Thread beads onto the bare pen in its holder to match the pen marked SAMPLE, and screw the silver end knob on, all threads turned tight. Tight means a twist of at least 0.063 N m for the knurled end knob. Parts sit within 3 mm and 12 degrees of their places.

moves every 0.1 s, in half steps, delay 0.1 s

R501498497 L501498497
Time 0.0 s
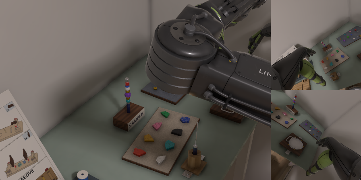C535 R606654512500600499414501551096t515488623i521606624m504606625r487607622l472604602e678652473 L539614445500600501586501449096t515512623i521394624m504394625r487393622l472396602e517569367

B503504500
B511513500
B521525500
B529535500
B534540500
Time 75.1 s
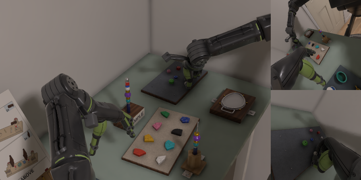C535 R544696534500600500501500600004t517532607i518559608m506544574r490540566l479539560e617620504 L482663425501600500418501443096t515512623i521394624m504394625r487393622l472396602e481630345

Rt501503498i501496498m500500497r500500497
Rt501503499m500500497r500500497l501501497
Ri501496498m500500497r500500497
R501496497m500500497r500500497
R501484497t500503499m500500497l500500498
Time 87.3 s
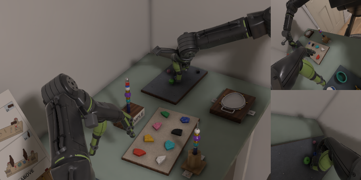C535 R535696546500600500493500600014t518527606i517567608m506544574r490540566l478539560e607619504 L482663425501600500418501443096t515512623i521394624m504394625r487393622l472396602e481630345

hold
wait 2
Rt500505500i501495500
hold
hold
Ri500495500
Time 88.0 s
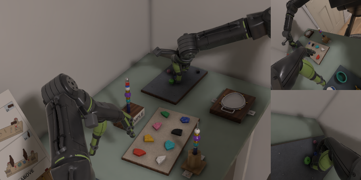C535 R535696546500600500493500600008t518531606i518563608m506544574r490540566l478539560e608619504 L482663425501600500418501443096t515512623i521394624m504394625r487393622l472396602e481630345

Rt500501500i500495500
Rt499497500i500495500
Rt500496500i501495500
Ri501495500
Ri501495500
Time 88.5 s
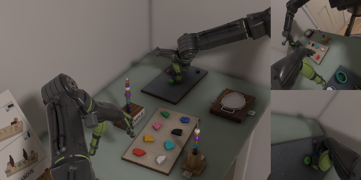C535 R535696546500600500493500600006t517529606i519556608m507544574r490540566l478539560e608619504 L482663425501600500418501443096t515512623i521394624m504394625r487393622l472396602e481630345

Ri500497500
Rt500503499i500499498l501500499
Rt500505499i500498498m500500497r500500497l501500497
hold
Ri501496498m500500497r500500497
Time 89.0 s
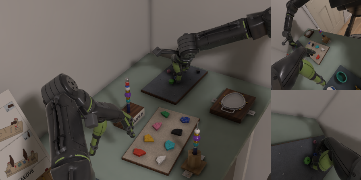C535 R535696546500600500493500600004t518530606i519554608m507544573r490540565l479539559e608619504 L482663425501600500418501443096t515512623i521394624m504394625r487393622l472396602e481630345

R501498497m500500497r500500497l500500498
Rm500500497l500500498
Rm500500497r500500497l500500498
R501492497m500500497r500501497l501501498
R501480497
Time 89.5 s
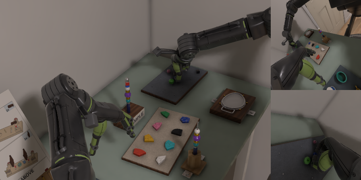C535 R535696546500600500493500600003t518531606i519555608m507544568r490540560l479540555e608619504 L482663425501600500418501443096t515512623i521394624m504394625r487393622l472396602e481630345

R501458490m500500497l500501498
R501434476
R503420456m500501498r500501499l500501499
R503416438
R503418427e516466495
